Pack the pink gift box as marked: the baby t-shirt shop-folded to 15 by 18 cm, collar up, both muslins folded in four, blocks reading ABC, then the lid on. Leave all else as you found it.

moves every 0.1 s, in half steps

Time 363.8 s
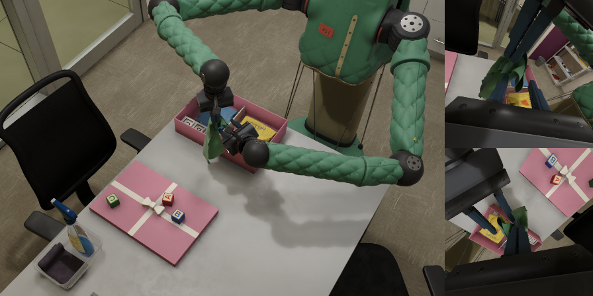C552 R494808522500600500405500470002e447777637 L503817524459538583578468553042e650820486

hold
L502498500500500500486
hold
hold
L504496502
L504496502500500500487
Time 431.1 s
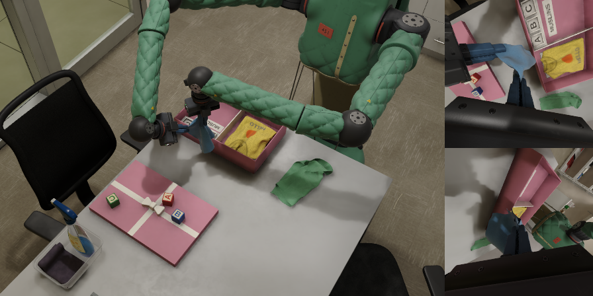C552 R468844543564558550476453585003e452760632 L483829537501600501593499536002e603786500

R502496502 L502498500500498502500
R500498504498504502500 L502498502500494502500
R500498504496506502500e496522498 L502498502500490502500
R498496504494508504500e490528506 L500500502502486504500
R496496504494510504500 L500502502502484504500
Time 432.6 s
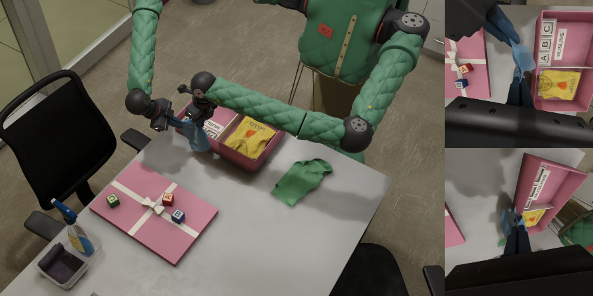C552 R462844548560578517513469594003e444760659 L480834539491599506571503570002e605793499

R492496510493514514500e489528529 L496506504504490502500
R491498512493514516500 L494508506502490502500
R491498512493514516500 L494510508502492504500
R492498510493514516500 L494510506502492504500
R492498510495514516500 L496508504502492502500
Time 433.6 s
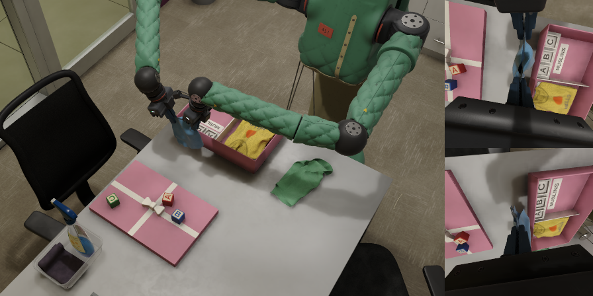C552 R455845554535594494544489589003e441761681 L475841542487599509560501580002e603799501

R493500512497512518500 L494510508500494500500
R495500512499512518500 L496510506
R494500510501510518500 L496510506500496500500
R494498508501508516500e498510498 L496508508
R498500508501506512500e496520496 L496506506500498500500
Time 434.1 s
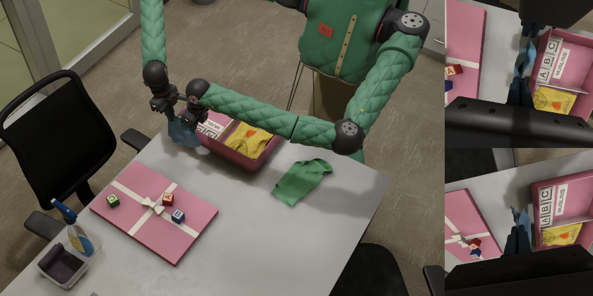C552 R453846557519598491554498584003e441760686 L473845544487599508557501582002e601801502

R498500508500506510500e498514490 L498504504
R498498506500504508500e498510490 L500502502
R502496504500502504500 L502500502
hold
hold
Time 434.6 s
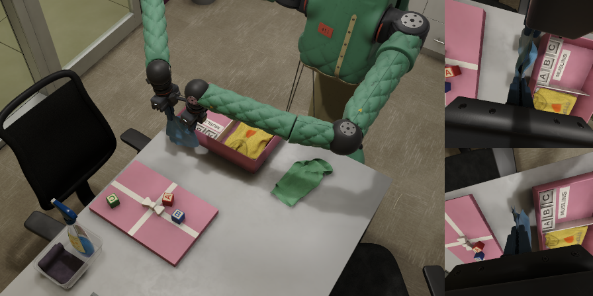C552 R452846559513599490556501583003e441761687 L472846545487599508557501582002e600801503

hold
hold
hold
hold
hold
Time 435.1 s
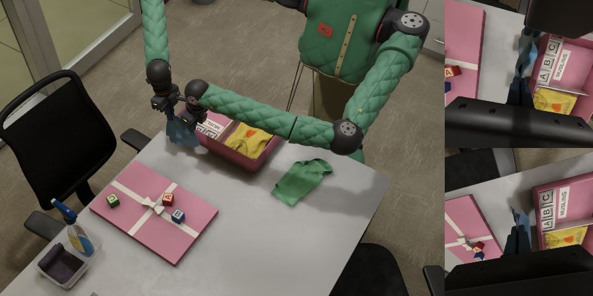C552 R452846558513599490556500583003e441761687 L472846545487599508557501582002e600801503

hold
hold
R504498502 L504496502
R504500506500500502500 L506498504
R506500510 L508500508
R509500512500500502500 L511502512498498500500
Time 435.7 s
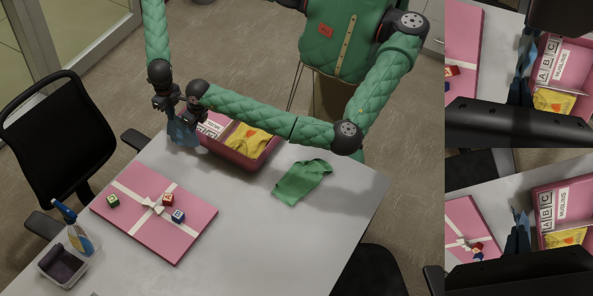C552 R453847560513599490556501583003e441762688 L473847546487599508557501582002e600802502

R511504516500500504500 L513504515
R513508519500500506500 L515508519496500498500
R517508525500502506500 L519510523496500498500e494502504
R517510527498502504500 L521510525496498500500
R519510529498500504500 L521510527496498502500
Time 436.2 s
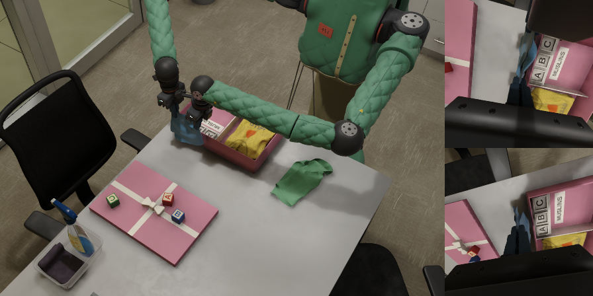C552 R456850566508599490557504582003e441763693 L477850551487599504556504583002e601801502

R521510527496500504500 L521512529496500502500
R519512527496500504500 L521512527494500502500
R519512529496500504500e497534520 L521510527494500502500
R521512529494500504500e497536526 L521510527494500504500
R521512529494500504500 L521512527494500504500
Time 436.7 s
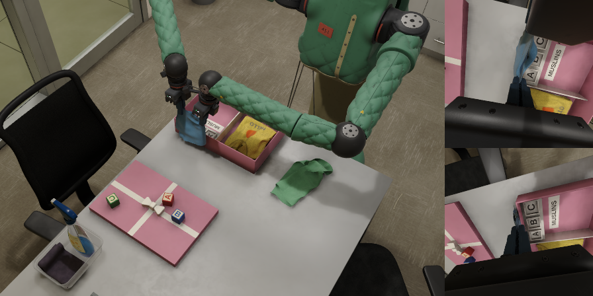C552 R461854573504599485556510582003e441769702 L482854559484599499555510583002e603803501

R521510527494502504500 L521512527494498504500
R521510527494502504500 L521514527494498502500
R521512527494500504500 L521514527494500502500
R519514527496500502500 L521514527496500502500
R519514527496500502500 L521514525496500502500
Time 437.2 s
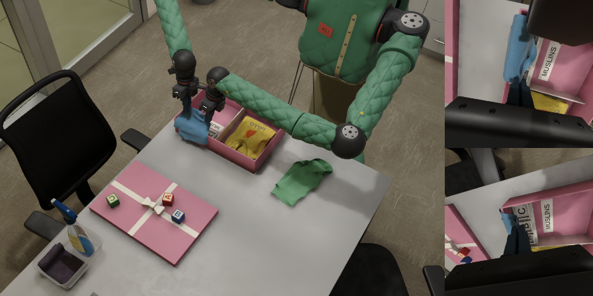C552 R466858581501598481557515581003e442773711 L487858566481598494554515582002e603805501

R519514525496500502500 L519516525496500504500
R519516525496500502500 L519516525
R519516525496500502500 L519516525496500502500e492510506
R519518525 L519516525e494506504
R519518525498500502500e503528514 L519516525498500502500
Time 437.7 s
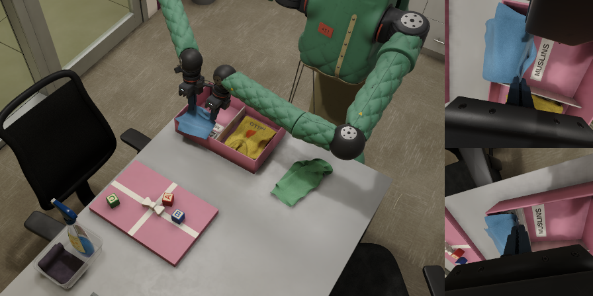C552 R471864587499597477556519580003e443777718 L491864573479597491554519582002e603807501

R519518525498500502500 L519518525498498502500
R519518525498500502500 L519518525
R519516525 L519516525
R519518525 L519518525
R519518525 L519520525
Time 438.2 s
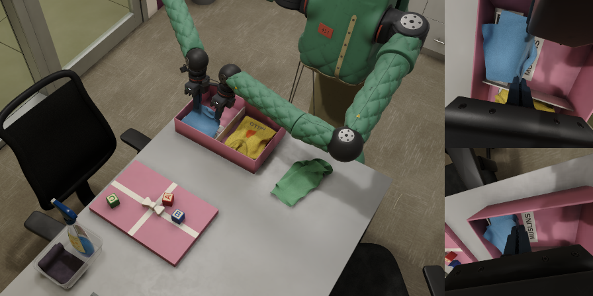C552 R475870594498597476556521580003e445783724 L496869580478597490553520582002e603811502

R519518525 L519520525
R519518525502500500500 L519518523
R517518523 L519518523500502498500
R517518523502500498500 L519520525502502498500
R519518525 L519520525e494514508
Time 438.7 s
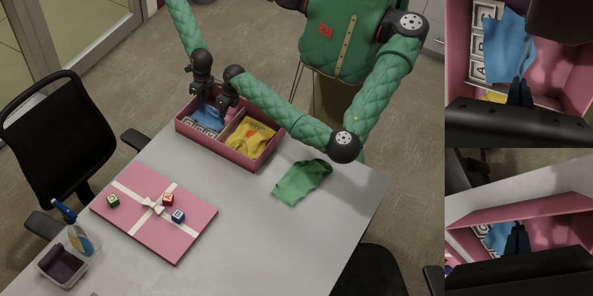C552 R480876601499597478556519580003e446786728 L501876587479597491554519582002e602815503

R519518525e502516510 L519518525
R519518525502500500500 L517516525502500500500
R517520525 L517520523502500498500
R517518523502500498500 L519520523502500498500
R519516525 L519516523502500498500
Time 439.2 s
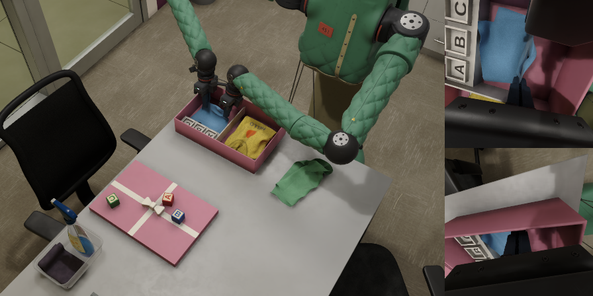C552 R484881607500598479556517581003e447789732 L505882593480598493555517582002e601819505

R519514525504500498500 L519514523504500498500
R517510523506500498500 L519510523504500498500
R517506521506500498500 L517506521506500498500
R515502517506500496500 L513502517506500496500
R513502513 L511502514504500496500
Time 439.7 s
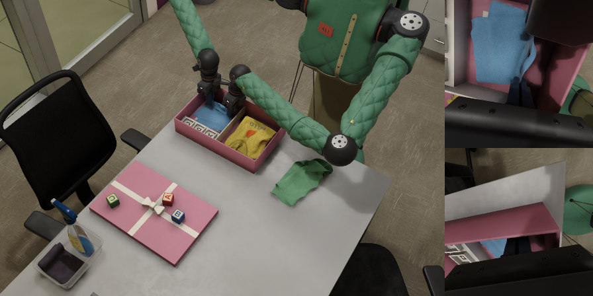C552 R488884613503599483557512581003e448790735 L509884599483599497555512583002e601823506

R508500510504500498500 L508500510504500498500
R506500508 L506498506
L504498502
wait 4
R502498500
hold
hold
R502498500500500500513 L502498502500500500513
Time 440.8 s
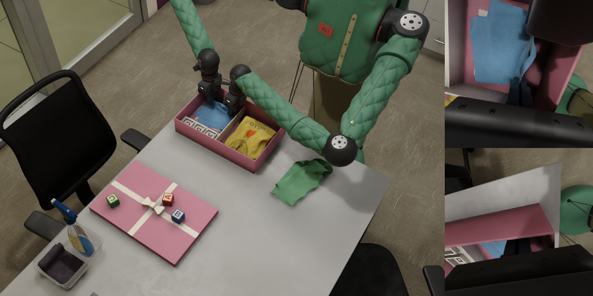C552 R489885614504599485557510582003e449790735 L509884600484599498555510583002e602824506

hold
hold
L504498500
hold
hold
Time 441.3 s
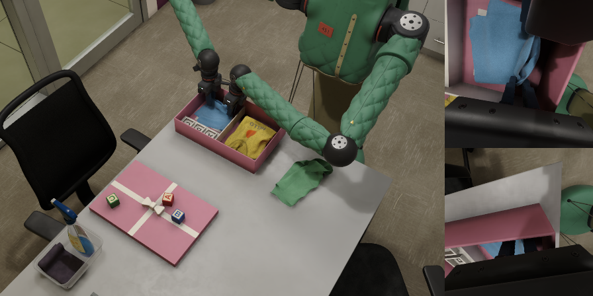C552 R489885614504599485557510582016e449790735 L509884600484599498555510583015e602824506

hold
R502494500502498500500
R502494502502498498500 L502496502502500498500
R504494502504500496500 L502494502506500496500
R504492504508500494503 L502492502508500496503
R506492504512498493500 L504494504510502494500
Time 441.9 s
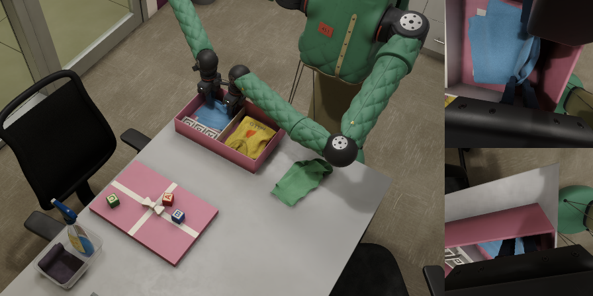C552 R489884614507599488557506582016e448790734 L509884600486599502555506583015e602825506

R506492506514498491504 L506494508514502491504
R506488508514500491500 L508490510514500491500
R508482510512500491500 L508484510512500491500
R508474510510498494500 L508474510510502494500
R506466506 L506466506
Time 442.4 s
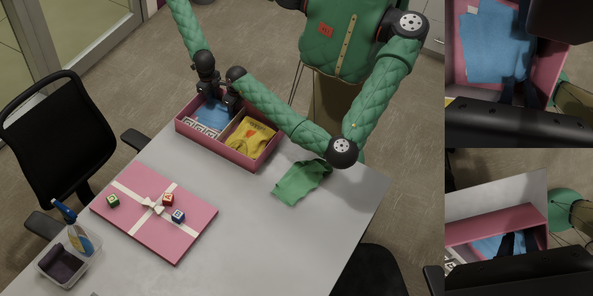C552 R490880616515599500555492583020e447789731 L511881602494599513557492582019e603827506

R504464502 L504464502
R502462500 L502464500
R500462496498500502500e500488502 L500462498498500502500e490476498
R500464494496502504500 L498462496496498502500
R498464494496502502500 L498462494496498502500
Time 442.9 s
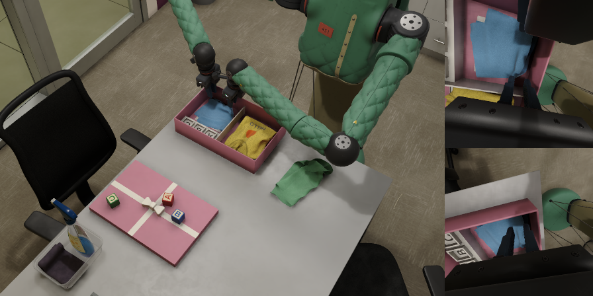C552 R490871616513599498556494583020e448787734 L510871602493599512556494583019e602821505

R498462496496500502500 L500462494496500502500
R498462494496500502500 L500464494496500502500
R500464492496500502500 L498464494496500504500
R498466492498500502500 L496466492
R498466492498500502500 L496466492496500502500
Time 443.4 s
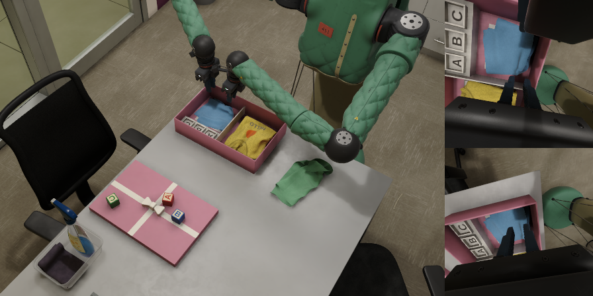C552 R489862614512599495556497583020e449786736 L509862600491599509556498583019e601815504

R498472492496500502500 L498472492
R498476494 L498476494498500502500
R500482496498500502500 L500482496
R502488498 L502488498
hold
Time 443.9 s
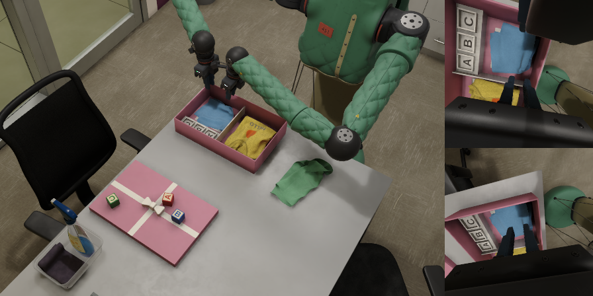C552 R488857612510599493556500583020e449785736 L508857598490599507556500583019e601812504

hold
hold
R502498500 L506496498498500500500
R502498498 L514494491498500500503
R500496496502500502500 L523494481498498498500
R498496494504500502503 L535492470498498496506
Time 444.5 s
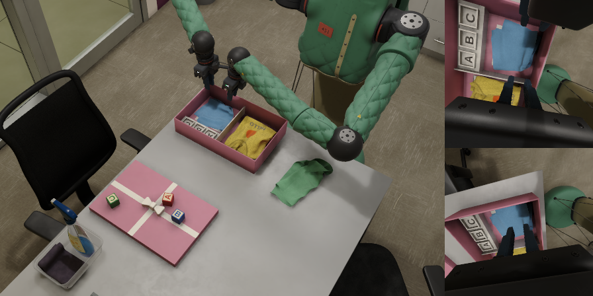C552 R487857612510599494556500583020e449785735 L511856596490599506556500583022e603811502

R498498490504500502500 L544490460498498496500
R497500488504500502504 L552490453496494494503
R497500488504500502500 L554490449496492494500e549486472
R495500488506500500500 L554492447498490494503e553486471
R495500488506500500500 L555492445498488496500
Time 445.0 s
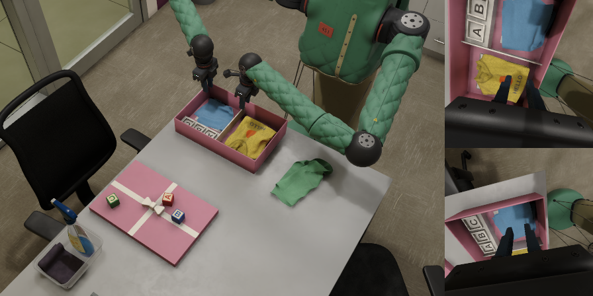C552 R486857609509600498556496583024e446783729 L524855583495600503551500586031e617807494

R497502486506500502503e488488463 L553494443498486496504
R497506484506500502500e488486457 L551492444498480496500
R499510482506500502500 L549494442500474496503
R499514482508500500500 L547496442500470496500
R501514482508500500500 L543494446498466496500
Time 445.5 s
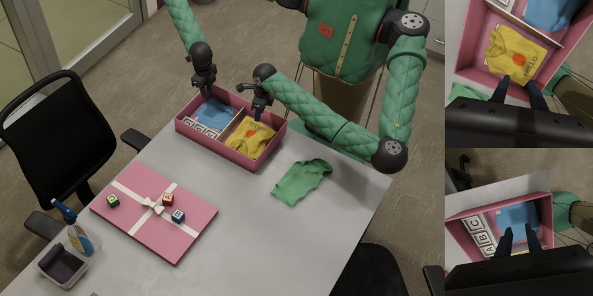C552 R485860604509599505556491582027e443780719 L537854567497600501532500595038e635806487

R501516484506500500500 L540494450498464498500
R501514484506500500503 L536496454500466498504
R501514484506500500500 L536496454500466498500
R503516486504498500500 L532496456500466498500
R503516488504500500500 L532496456500466498500
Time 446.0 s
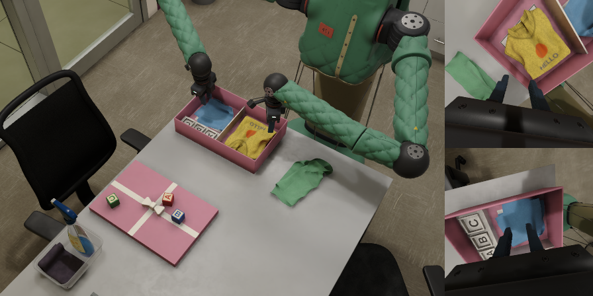C552 R484866599509599511556486582030e441780710 L547853554499600500498500600042e651806483

R503514488504500500500 L530496459498466500500
R504514490504500500500 L530496459498466500500e544496494
R504516490504500500500 L532498456500466500503
R504516492 L532498456500466500500
R504514494502500500500 L534498454500466500500
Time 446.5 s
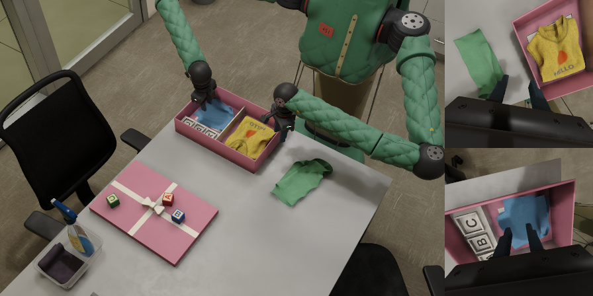C552 R485871596510598514556483581030e440780703 L555853542500600500466500594045e665806481

R502512494 L534496454500466500500
R502514494502500500500 L534498452500466500500
R504514494 L530498455500466500500
R504514494 L530498455500466500500
R504512496502500498500 L532500454500466500500
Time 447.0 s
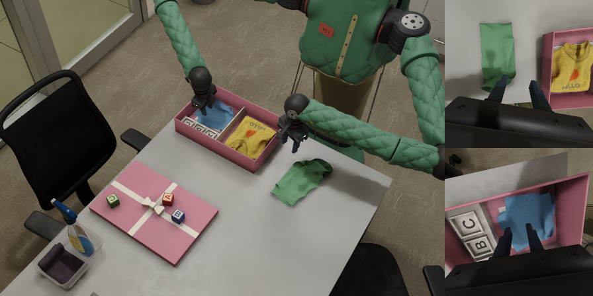C552 R485875594510598516555481581030e439781699 L563853529500600500438500578045e679806481

R504512496 L530500455498466500500e538498502
R502512496e497500474 L530500455498464500500e536498502
R502512496 L528500459500466500500e538498502
R502512496500500500500 L528502457500466500500
R504514498 L526502459500466500500
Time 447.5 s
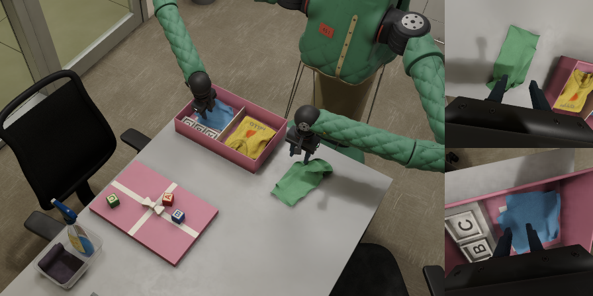C552 R485879593512598517555480581030e439782696 L570854516500600499416500554045e691805482

R504512498 L526502461500466500500
R502512500502500500500 L524502461500468500500
R502510500 L518502467500474500500
R504506500 L515500475500478502500
R502502500 L511500483500484502500
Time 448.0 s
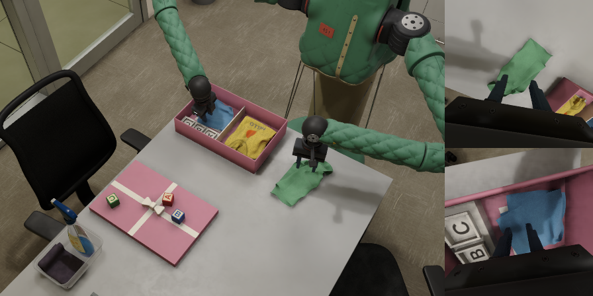C552 R485883593512598518555479581030e439783694 L575855507500600500404500528045e699806483

R502500500 L510498490500492500500
hold
hold
hold
R502502502
R502508502
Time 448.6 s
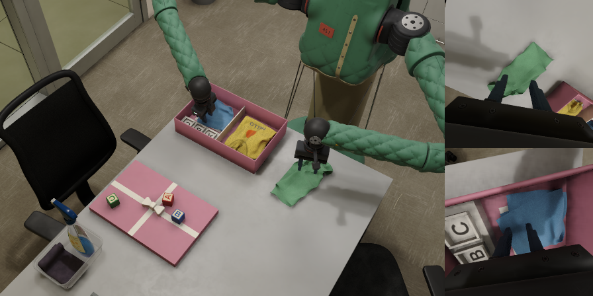C552 R485884592512598518555479581030e439784694 L576855505500600500403500525045e700806483

R502508502
R502504500
hold
R502500502
hold
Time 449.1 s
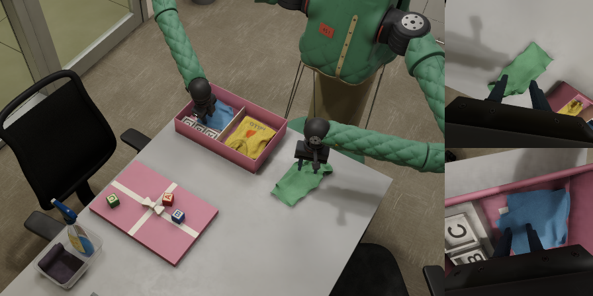C552 R485886593512598518555479581030e439784693 L576855505500600500403500525045e700806483

R504500502
R502500502
R500500504
R498500508
R496498510
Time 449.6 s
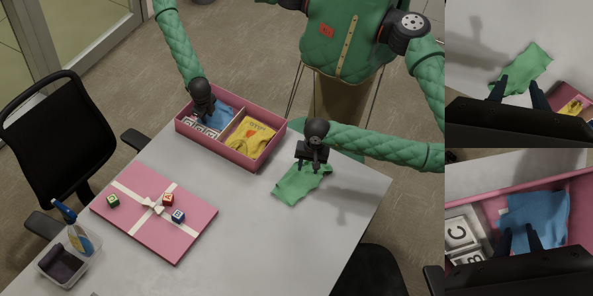C552 R485886593512598517555479581030e439785694 L576855505500600500403500525045e700806483

R493498512
R491498514500500500500
R491498516
R493498516
R493498514
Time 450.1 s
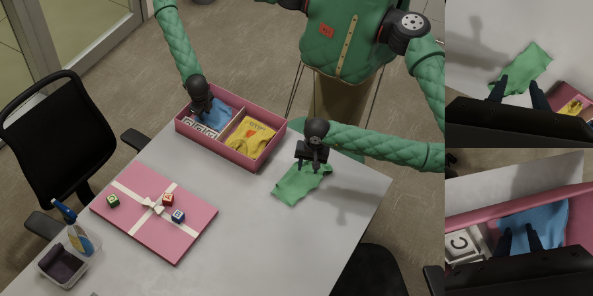C552 R482886597512598517555479581030e439785699 L576855505500600500403500525045e700806483

R493498512
R494498510
R498498508
R500498504
hold
hold
